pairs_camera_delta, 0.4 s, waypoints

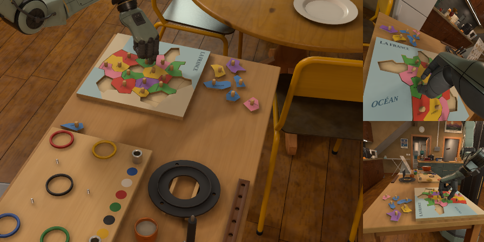R -113 -209 1643, -2 74 67, 61 54 -58, 8, tips 19 37 148, 21 76 150, 8 53 81, -14 48 74. Base. Camera 1019, 4 -73 -68

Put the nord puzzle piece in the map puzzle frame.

position x=+5 y=-76 z=-73 rotation rx=+1.1 ry=-0.6 rz=+0.7 grip=+1 thumb thumb_x=+0 thumb_y=-1 thumb_z=+0 index index_x=-1 index_y=-1 index_z=+0 middle middle_x=-1 middle_y=-1 middle_z=+8 ring ring_x=+0 ring_y=+0 ring_z=+4
